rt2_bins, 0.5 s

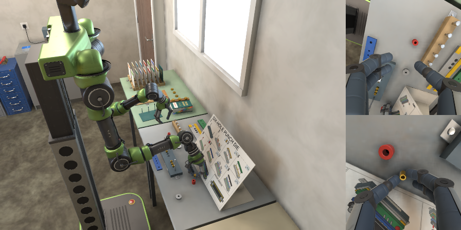R 502 -247 840, 0 0 -100, -59 81 0, 15, tips 0 -14 146, 12 12 145, -12 23 147. L 432 112 982, 0 0 -100, 95 31 0, 38, tips 0 28 146, 12 -27 147, -12 -28 147. Base. Camera 104 -1169 1935, 24 78 -57, 95 -30 -2

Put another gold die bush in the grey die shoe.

0 128 128 128 128 128 128 236 128 132 127 128 126 127 128 130 128 128 128 128 128 128 128 178 128 128 128 128 128 128 128 128 128 128 128 128
